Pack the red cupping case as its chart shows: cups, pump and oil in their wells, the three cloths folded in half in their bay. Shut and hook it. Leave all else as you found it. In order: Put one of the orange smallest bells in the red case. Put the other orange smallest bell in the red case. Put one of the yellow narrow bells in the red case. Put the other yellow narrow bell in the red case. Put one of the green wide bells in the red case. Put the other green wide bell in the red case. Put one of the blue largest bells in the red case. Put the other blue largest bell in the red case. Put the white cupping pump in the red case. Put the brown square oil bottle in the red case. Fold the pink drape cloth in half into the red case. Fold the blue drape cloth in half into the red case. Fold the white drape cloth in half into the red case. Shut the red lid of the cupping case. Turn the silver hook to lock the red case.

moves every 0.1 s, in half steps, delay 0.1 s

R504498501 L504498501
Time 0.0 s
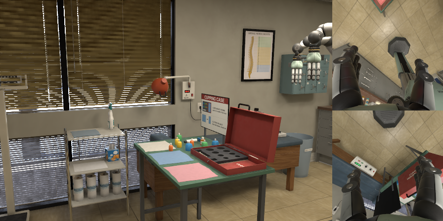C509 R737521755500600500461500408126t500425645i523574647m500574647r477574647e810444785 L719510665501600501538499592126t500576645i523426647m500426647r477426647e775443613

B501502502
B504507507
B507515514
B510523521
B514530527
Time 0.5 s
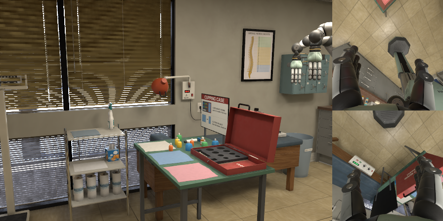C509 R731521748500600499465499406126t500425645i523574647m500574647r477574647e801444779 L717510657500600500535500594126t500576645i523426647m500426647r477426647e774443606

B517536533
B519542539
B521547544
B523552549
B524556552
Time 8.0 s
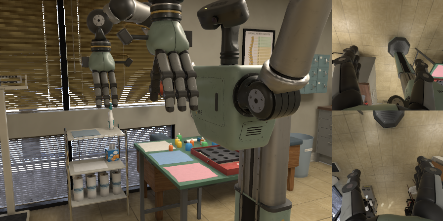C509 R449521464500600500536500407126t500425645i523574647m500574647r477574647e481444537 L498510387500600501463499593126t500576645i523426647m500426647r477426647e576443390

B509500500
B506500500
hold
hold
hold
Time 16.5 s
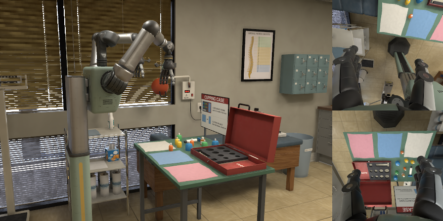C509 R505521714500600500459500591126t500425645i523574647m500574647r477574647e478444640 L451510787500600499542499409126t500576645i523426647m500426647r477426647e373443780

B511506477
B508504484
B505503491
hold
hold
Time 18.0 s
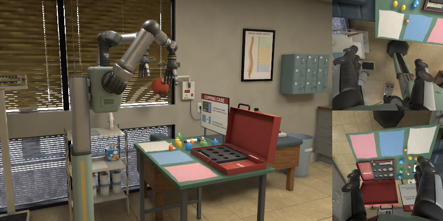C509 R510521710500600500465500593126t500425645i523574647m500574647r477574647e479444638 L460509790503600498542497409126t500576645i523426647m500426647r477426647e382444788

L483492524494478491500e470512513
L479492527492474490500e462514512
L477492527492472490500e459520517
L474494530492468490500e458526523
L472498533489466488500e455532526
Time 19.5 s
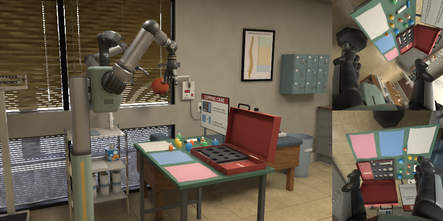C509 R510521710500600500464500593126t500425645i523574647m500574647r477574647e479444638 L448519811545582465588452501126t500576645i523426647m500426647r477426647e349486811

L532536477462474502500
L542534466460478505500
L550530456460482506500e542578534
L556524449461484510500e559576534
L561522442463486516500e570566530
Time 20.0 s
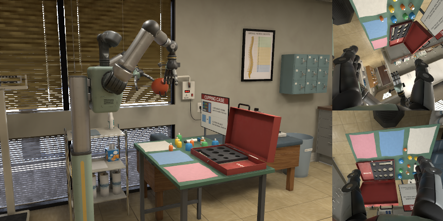C509 R510521710500600500465500593126t500425645i523574647m500574647r477574647e479444638 L461528802550568446587464535126t500576645i523426647m500426647r477426647e358508821

L562524435462488523500e577556526
L563522431465488528500e580542522
L562520425468490533500e587526516
L560518419472490539500e597518512
L556520420476490542500e593504506
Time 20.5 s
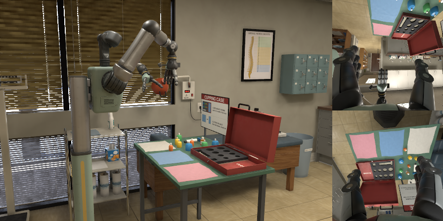C509 R510521710500600500464500593126t500425645i523574647m500574647r477574647e479444638 L478534783538560430587504550126t500576645i523426647m500426647r477426647e381518826

L549522424483488545500e589492503
L543522425489488545500e585480494
L538522428496486546500e584474492
L533520434502484547500e581462489
L528520441508482545500e578452481
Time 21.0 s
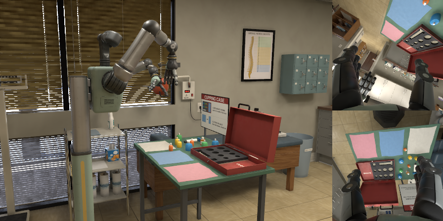C509 R511521710500600500465500593126t500425645i523574647m500574647r477574647e479444638 L490541764518567428569544558126t500576645i523426647m500426647r477426647e404512825

L524520450513480542500e573446476
L520522461517478539500e562442474
L516520472520476537500e559438469
L515518483524474534500e552436466
L513516493527470531500e545434464
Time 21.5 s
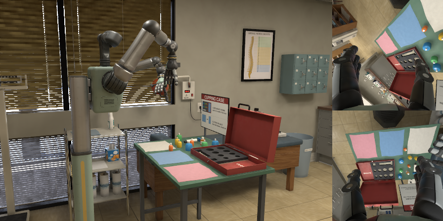C509 R511521710500600500465500593126t500425645i523574647m500574647r477574647e479444638 L495548755504582443535553577126t500576645i523426647m500426647r477426647e421496818

L511512504528468527500e537434461
L508508510529468522500e530436461
L508504519529466518500e524438460
L508500527528466516500e520438459
L507496531527468513500e516442460
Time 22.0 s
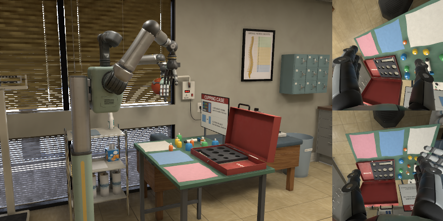C509 R511521710500600500465500593126t500425645i523574647m500574647r477574647e479444638 L499550761499594466497534594126t500576645i523426647m500426647r477426647e427479807

L505492534526468509500e512448461
L505490534526470507500e508454461
L503486534524472505500e507458464
L501484535521474504500e505462466
L500484531518476500500e502468471
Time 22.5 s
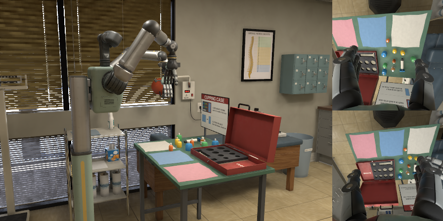C509 R511521710500600500465500593126t500425645i523574647m500574647r477574647e479444638 L500548771499599488469511594126t500576645i523426647m500426647r477426647e428466798

L500484527516480501500e503474475
L499484523514482499500e503478477
L500488518510486500500e502482481
L499490513508490500500e505488485
L497492507e504494491
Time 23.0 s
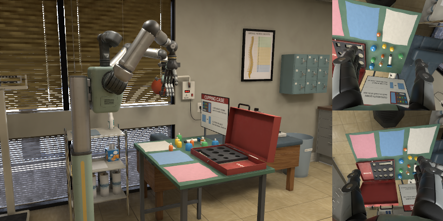C509 R511521710500600500465500593126t500425645i523574647m500574647r477574647e479444638 L501545778500600499454501589126t500576645i523426647m500426647r477426647e428460793

L498496502502498500500
hold
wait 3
L497498497
L495496495
hold
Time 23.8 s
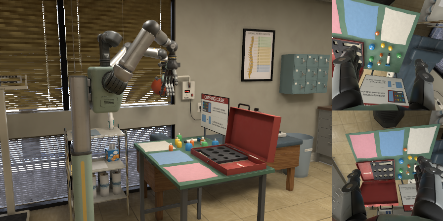C509 R511521710500600500465500593126t500425645i523574647m500574647r477574647e479444638 L501544778500600500454500589126t500576645i523426647m500426647r477426647e427460793

L497498497
hold
hold
L499506494500504500500t500498500i500502500m500502500r500502500
L500516492500508500500t500495500i500505500m500505500r500505500
L501526487500512500500t500492500i500508500m500508500r500508500
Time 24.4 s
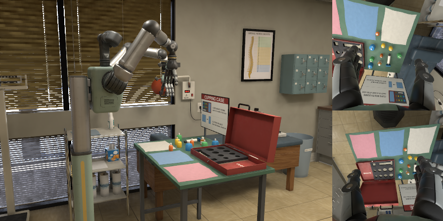C509 R511521710500600500465500593126t500425645i523574647m500574647r477574647e479444638 L501546777500600500456500590126t500573645i523428647m500428647r477428647e428461793

L503536485500518500500t500490500i500510500m500510500r500510500
L506548480500524500500t500490500i500510500m500510500r500510500
L506556480500528500500t500491500i500511500m500511500r500511500
L507562476500530500500t500493500i500511500m500511500r500511500e530534508
L507564476500532498500t500494500i500511500m500511500r500511500e532538507
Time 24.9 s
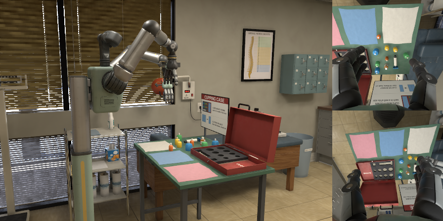C509 R511521710500600500465500593126t500425645i523574647m500574647r477574647e479444638 L503560773499600500478500598098t500560646i523445647m500445647r477445647e434467794

L507564476500532498500t500494500i500511500m500511500r500511500e531536503
L507564476500530500500t500493500i500511500m500511500r500511500e535542503
L507562476500530500500t500492499i500511500m500511500r500511500e536548505
L508562478500532500500t500491499i500505500m500505500r500505500
L507564476500532498500t500490500i500504500m500504500r500504500
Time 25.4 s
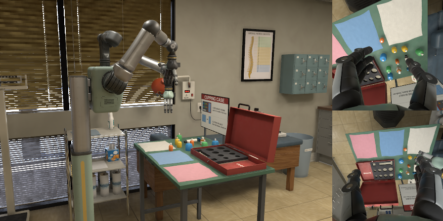C509 R511521710500600500465500593126t500425645i523574647m500574647r477574647e479444638 L505578767499600500508500600074t500551645i523460647m500460647r477460647e443477795

L507564476500530498500t500490500e532542495
L505564476500530500500t500499500e534552497
L508564478500530500500t500492499i500507499m500507499r500507499
L506570480500528498500t500499500i500501500m500501500r500501500
L504572483502526498500t500496500
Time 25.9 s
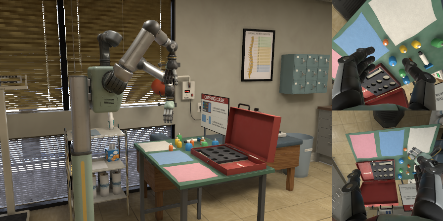C509 R511521710500600500465500593126t500425645i523574647m500574647r477574647e479444638 L508597761500600500536500593060t500542645i523464646m500464646r477464646e451489793

L501576487502524500500t500498500e527558492
L502576489500520500500e522564497
L500578492500518498500
L499574494500516498500
L499562494500514500500
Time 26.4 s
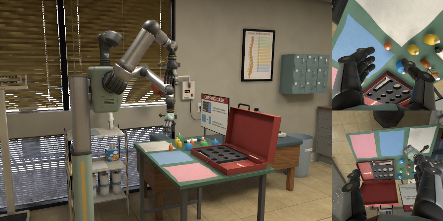C509 R511521710500600500465500593126t500425645i523574647m500574647r477574647e479444638 L509619759500600500553500585060t500540645i523462647m500462647r477462647e457504791

L499548494500510500500
L499534494500508498500e507536494
L499524496e501534504
L498510498500502500500
hold
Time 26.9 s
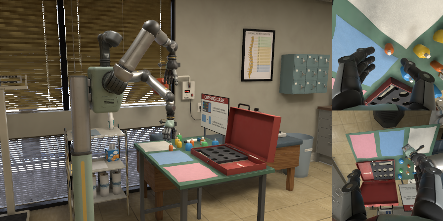C509 R511521710500600500465500594126t500425645i523574647m500574647r477574647e479444638 L509628758500600500559500581060t500540645i523462647m500462647r477462647e458511791

L498500498
hold
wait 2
L498496500
hold
L498498500
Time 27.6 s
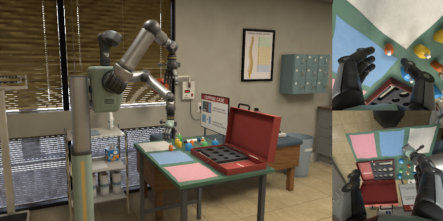C509 R511521710500600500465500593126t500425645i523574647m500574647r477574647e479444638 L509628758500600500559500581060t500540645i523462647m500462647r477462647e458512790

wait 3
L500508498
L502518500
L504528501
L504534499
L502536500500500498500
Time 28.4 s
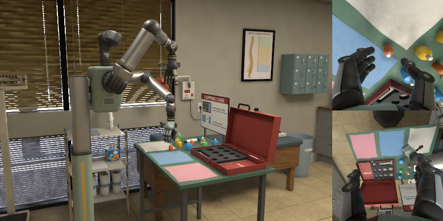C509 R511521710500600500465500593126t500425645i523574647m500574647r477574647e479444638 L510632759500600500559500581060t500540645i523462647m500462647r477462647e459515790

L500534500
L498534498
L500532498
L498526498
L498520498
